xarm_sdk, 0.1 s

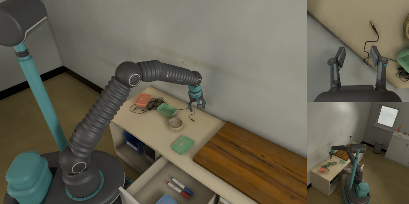R 656 382 468, 18 18 -97, -98 -6 -20, 60. Camera 399 -596 1282, 0 79 -61, 100 -4 -4
arm.set_servo_cartesian([655.6, 382.1, 467.8, -168.5, 9.3, -84.4])
arm.set_gripper_position(527)

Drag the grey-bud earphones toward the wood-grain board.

arm.set_servo_cartesian([654.2, 374.7, 474.7, -171.5, 8.8, -93.3])
